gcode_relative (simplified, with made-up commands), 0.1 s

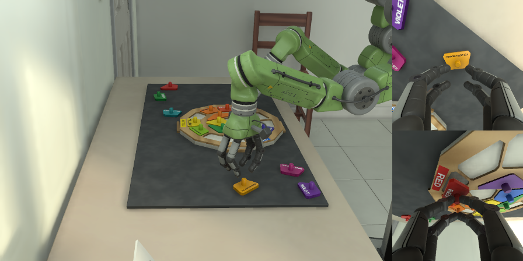R 507 -72 74, 58 11 -81, -18 98 0, 6, tips 18 -12 145, 18 10 145, -18 4 144, -18 -6 144. L 476 386 63, 0 0 -100, 72 70 0, 27, tips 18 22 146, 18 -21 146, -18 -22 146, -18 21 146. Base. Camera 430 1423 632, 14 -90 -42, -99 -16 2

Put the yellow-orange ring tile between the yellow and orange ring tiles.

T1 G91 G1 X0.3 Y0.7 Z-1.4 A0.0 B0.0 C0.0 S0.0
T2 G91 G1 X0.2 Y0.1 Z-0.8 A0.0 B0.0 C0.0 S26.9
